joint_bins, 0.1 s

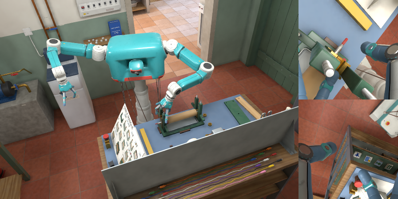R joints 85 109 -87 119 -75 81 120, 329 -480 282, -1 0 -100, 9 100 0, 46, tips 0 -29 123, 96 0 109, 0 30 123, -96 0 109. L joints 58 55 -56 106 -95 65 -16, 470 151 184, 14 -47 -87, 25 -84 48, 45, tips 0 31 123, 92 0 112, 0 -28 121, -91 0 113. Torso joints 566. Base. Camera 1532 137 1292, -74 -4 -67, 3 100 -8

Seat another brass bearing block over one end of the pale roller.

128 128 128 128 128 128 128 94 128 128 128 128 128 128 128 128 128 128 128 128 118 132 134 130 133 116 118 105 128 128 128 128 128 128 128 128 128 128 128 128 128 128 128 128
